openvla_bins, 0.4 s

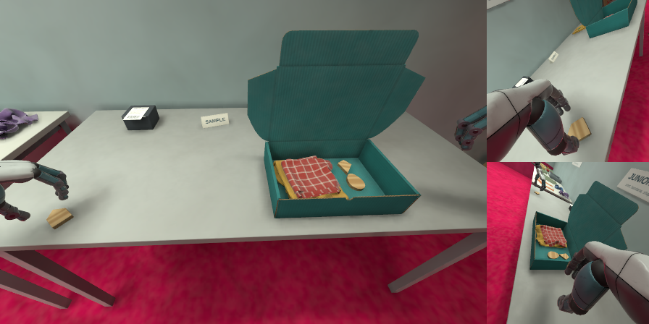R 598 -38 466, 0 74 67, -86 -34 38, 50, tips 21 23 153, 30 93 155, 6 93 154. L -530 109 500, 0 74 67, -58 55 -60, 61, tips 21 -17 153, 30 -99 155, 6 -99 155. Base. Head -5 42. Camera 490, 0 -74 -67

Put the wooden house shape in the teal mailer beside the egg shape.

128 128 128 128 128 128 107 128 128 128 128 128 128 128 128 128 130 134 132 130 128 128 135 128 129 128 128 128 128 128 127 128 128 128 128 128 128
